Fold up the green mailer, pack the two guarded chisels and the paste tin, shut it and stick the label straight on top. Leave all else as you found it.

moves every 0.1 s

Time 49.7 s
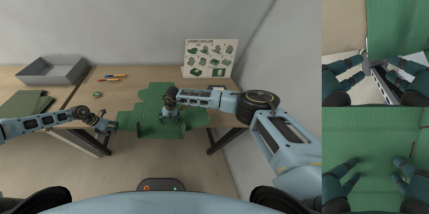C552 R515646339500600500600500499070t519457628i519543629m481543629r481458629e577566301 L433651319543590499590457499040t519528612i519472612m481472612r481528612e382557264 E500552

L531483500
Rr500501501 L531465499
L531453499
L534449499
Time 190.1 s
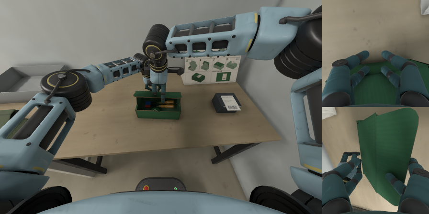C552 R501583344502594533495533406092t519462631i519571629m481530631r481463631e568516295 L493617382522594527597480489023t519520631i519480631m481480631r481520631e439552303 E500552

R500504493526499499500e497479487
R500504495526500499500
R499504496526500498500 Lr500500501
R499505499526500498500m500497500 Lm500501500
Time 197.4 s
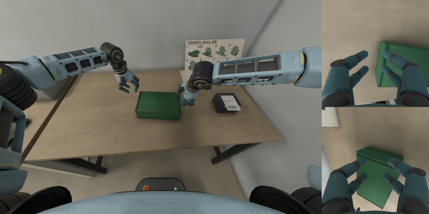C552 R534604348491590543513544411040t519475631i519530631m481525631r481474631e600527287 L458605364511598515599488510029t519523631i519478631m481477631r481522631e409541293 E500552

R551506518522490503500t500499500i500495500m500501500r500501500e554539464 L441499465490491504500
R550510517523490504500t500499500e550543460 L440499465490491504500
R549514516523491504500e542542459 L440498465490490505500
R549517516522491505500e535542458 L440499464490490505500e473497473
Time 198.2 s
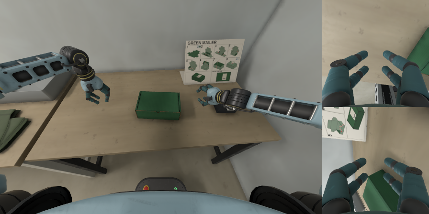C552 R562611359473563573522578441035t519475631i519525631m481525631r481475631e624549265 L424604345501600499596499529029t519523631i519478631m481477631r481522631e390540277 E500552

hold
R501500500
hold
L500499499 B500500497
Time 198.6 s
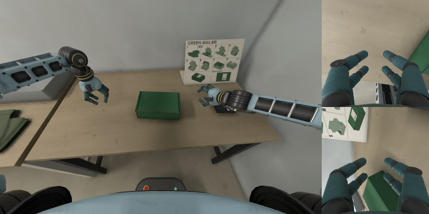C552 R563611359472562573522579442035t519475631i519525631m481525631r481475631e624549264 L423604344501600498596500529029t519523631i519478631m481477631r481522631e390540276 E500552

B500500485
B500500468
B500500452
B500500440
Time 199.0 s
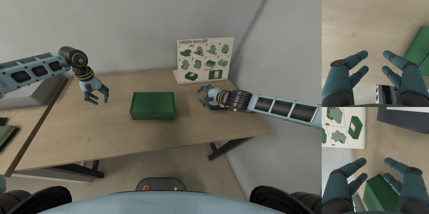C552 R563611359472562573522579442035t519475631i519525631m481525631r481475631e625549264 L423604344501600498596500529029t519523631i519478631m481477631r481522631e390540276 E500552

B500500433
B500500433
B500500438
B500500448
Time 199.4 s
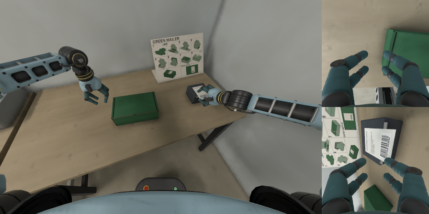C552 R563611359472562573522579442035t519475631i519525631m481525631r481475631e624549264 L423604344501600498596500529029t519523631i519478631m481477631r481522631e390540276 E500552

B500500463
B500500481
hold
hold
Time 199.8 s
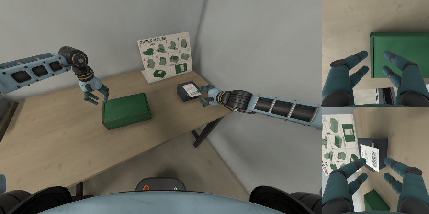C552 R563611359472562573522579442035t519475631i519525631m481525631r481475631e624549264 L423604344501600498596500529029t519523631i519478631m481477631r481522631e390540276 E500552

hold
hold
hold
R497512502t500507500i500493500m500494500r500506500
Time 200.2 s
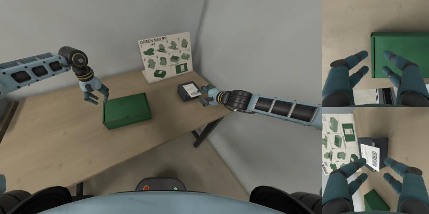C552 R563611359472562573522579442035t519475631i519525631m481525631r481475631e624549264 L423604344501600498596500529029t519523631i519478631m481477631r481522631e390540276 E500552

R493523506t500501500i500497500m500498500r500502500
R490528511500499500500t500506498i500490497m500491498r500509498
R489524514t500505500i500495500m500496500r500504500
R490516515t500504500
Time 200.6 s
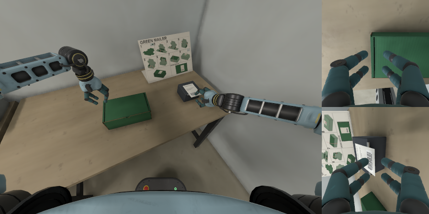C552 R560619363472562573522578442021t519481630i519518630m481519630r481481630e622552270 L423604344501600498596500529029t519523631i519478631m481477631r481522631e390540276 E500552

R491508516501500500500t500502501i500498501m500498501r500502501
R492503516t500503501i500498501m500497501r500503501
R493500515t500501500i500498500m500499500r500501500
R496499511t500507498i500489497m500490497r500510497
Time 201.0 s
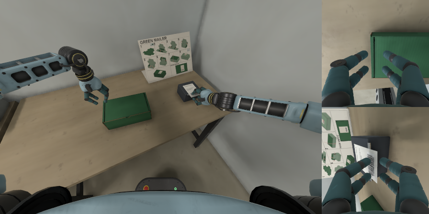C552 R558621368472561574522579443016t519484631i519516631m481517631r481483631e618554275 L423604344501600498596500529029t519523631i519478631m481477631r481522631e390540276 E500552

Rt500501500i500499500m500499500r500501500
Rt500505499i500493498m500493498r500507498
Rt500498501i500504501m500502501r500498501
Rm500502501r500498501
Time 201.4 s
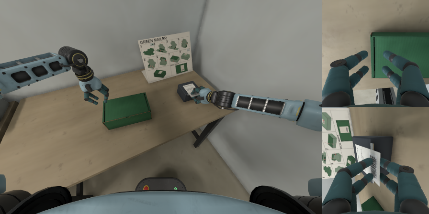C552 R557621370472561574522579443007t519488630i519510630m481512630r481488630e617554276 L423604344501600498596500529029t519523631i519478631m481477631r481522631e390540276 E500552

hold
hold
hold
R499500499
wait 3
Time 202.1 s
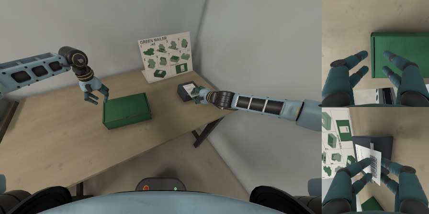C552 R557621370472561574522579443013t519485631i519514631m481515631r481485631e617554276 L423604344501600498596500529029t519523631i519478631m481477631r481522631e390540276 E500552

Rt500505500i500496500m500496500r500505500
R500500498
Rt500505500i500496500m500496500
Rt500505500i500496500m500496500r500505500
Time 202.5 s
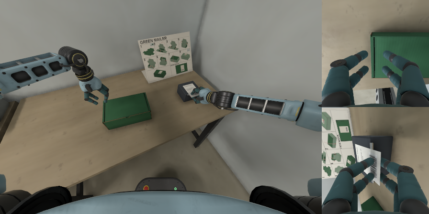C552 R557621369472561574522579443005t519490631i519511631m481511631r481490631e617554276 L423604344501600498596500529029t519523631i519478631m481477631r481522631e390540276 E500552

Rt500505500i500496500m500496500r500505500
Rt500500499i500495500m500496500r500501500
Rt500503498i500496498m500497498r500504498
Rt500506497i500492496m500492496r500509496
